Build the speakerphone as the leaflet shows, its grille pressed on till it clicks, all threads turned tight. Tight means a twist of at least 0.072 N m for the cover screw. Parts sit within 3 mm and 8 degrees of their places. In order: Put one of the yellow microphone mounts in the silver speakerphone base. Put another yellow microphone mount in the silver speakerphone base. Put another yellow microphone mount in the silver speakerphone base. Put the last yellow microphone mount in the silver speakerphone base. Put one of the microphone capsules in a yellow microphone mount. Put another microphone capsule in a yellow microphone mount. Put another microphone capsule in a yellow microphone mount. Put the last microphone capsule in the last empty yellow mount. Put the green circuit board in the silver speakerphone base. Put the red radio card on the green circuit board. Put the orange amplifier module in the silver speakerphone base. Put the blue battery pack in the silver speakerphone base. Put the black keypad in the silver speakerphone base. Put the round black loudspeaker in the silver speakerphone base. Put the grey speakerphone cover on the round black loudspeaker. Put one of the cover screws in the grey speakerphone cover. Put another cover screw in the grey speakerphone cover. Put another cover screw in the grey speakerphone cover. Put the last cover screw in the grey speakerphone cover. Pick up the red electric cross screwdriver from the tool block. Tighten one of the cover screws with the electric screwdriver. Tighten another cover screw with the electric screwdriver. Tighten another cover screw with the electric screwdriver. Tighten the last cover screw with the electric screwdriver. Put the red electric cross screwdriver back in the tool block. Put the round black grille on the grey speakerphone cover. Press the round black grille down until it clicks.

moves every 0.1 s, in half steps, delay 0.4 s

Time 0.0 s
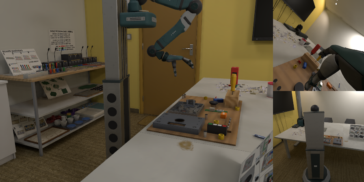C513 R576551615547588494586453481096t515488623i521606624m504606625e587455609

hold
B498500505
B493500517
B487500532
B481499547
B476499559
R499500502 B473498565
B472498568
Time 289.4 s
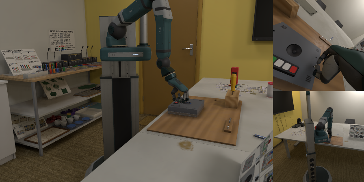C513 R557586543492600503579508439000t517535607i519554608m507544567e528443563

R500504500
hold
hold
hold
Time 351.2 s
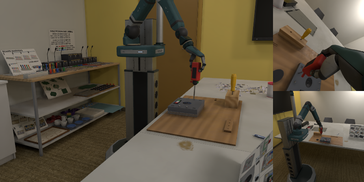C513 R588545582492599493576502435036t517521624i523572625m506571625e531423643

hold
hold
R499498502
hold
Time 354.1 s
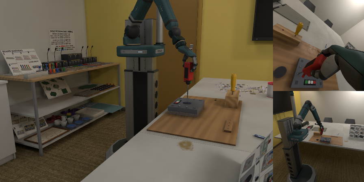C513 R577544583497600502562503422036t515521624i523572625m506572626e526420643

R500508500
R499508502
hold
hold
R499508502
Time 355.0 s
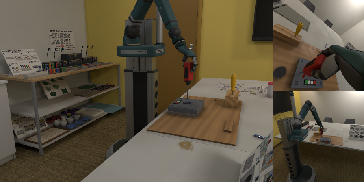C513 R577544583497600501562503422036t514521624i523572625m506572626e526420643

hold
hold
hold
hold
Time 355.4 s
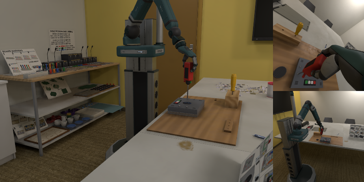C513 R577544583497600501562503422036t514521624i524572625m506572626e526420643

hold
R499508502
R499510502
hold
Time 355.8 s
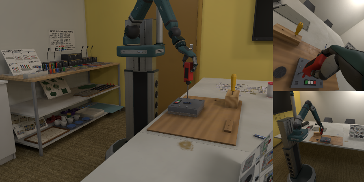C513 R577545583497600501562503422036t515521624i524572625m507572626e526420643

Rt505532490m499484495
hold
hold
hold
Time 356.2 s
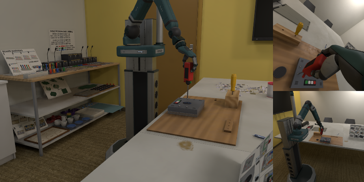C513 R577545583497600501562503422036t515521624i524572625m507572626e526420643

hold
hold
hold
hold
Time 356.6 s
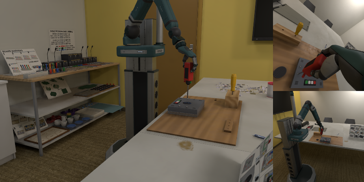C513 R577545583497600501562503422036t516521624i524572625m506572626e526420643

hold
hold
hold
hold
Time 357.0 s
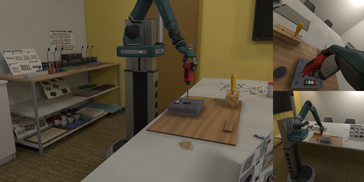C513 R577545583497600501562503422036t516521624i524572625m506572626e526420643

hold
hold
hold
hold
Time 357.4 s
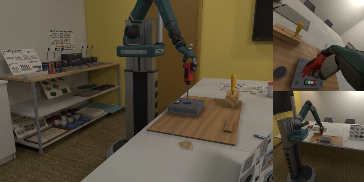C513 R577545583497600501562503422036t516521624i524572625m506572626e526420643

hold
hold
hold
hold
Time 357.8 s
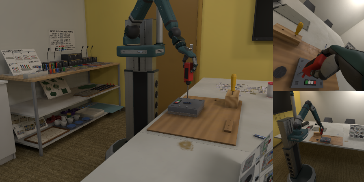C513 R577545583497600501562503422036t516521624i524572625m506572626e526420643

hold
hold
hold
hold
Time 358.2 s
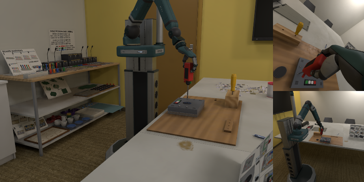C513 R577545583497600501562503422036t516521624i524572625m506572626e526420643

hold
hold
hold
hold
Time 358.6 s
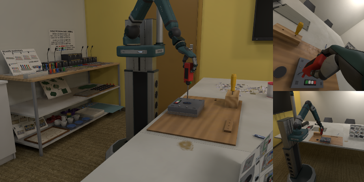C513 R577545583497600502562503422036t516521624i524572625m506572626e526420643

hold
hold
hold
hold
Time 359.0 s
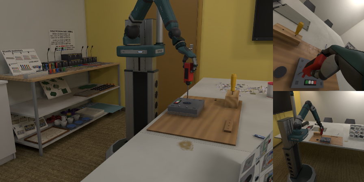C513 R577545583497600501562503422036t515521624i524572625m506572626e526420643

Rt509532490m499483494
hold
hold
R496502499t510532490
